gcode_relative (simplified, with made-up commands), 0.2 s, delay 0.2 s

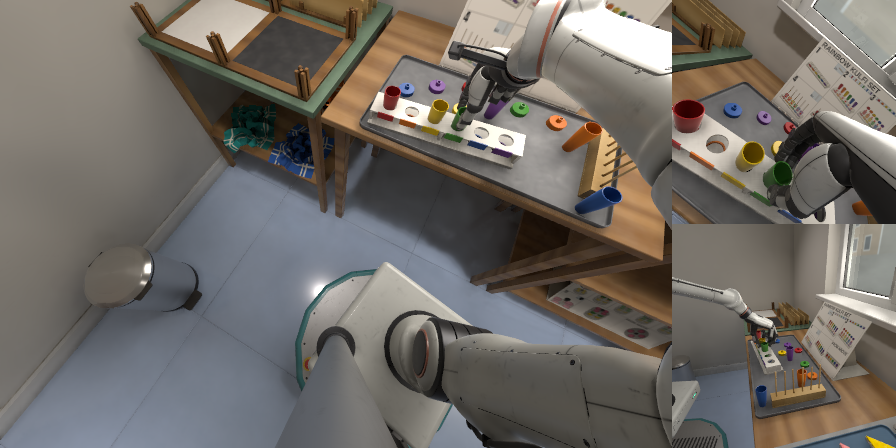R 553 244 90, 1 1 -100, 96 29 1, 36, tips 21 37 177, 33 94 178, 9 95 178, -14 60 83, -31 59 75. Base. Camera -15 193 550, 28 23 -93, 63 -78 0

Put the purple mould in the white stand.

G91 G1 X23.5 Y-7.9 Z12.9 A0.0 B0.0 C0.0 S56.0
M100 (thumb) 0.0 -0.9 0.0
M100 (index) 0.0 1.5 0.0
M100 (middle) 0.0 1.1 0.0
M100 (ring) -0.9 1.2 2.3
M100 (little) 0.3 -1.5 3.9
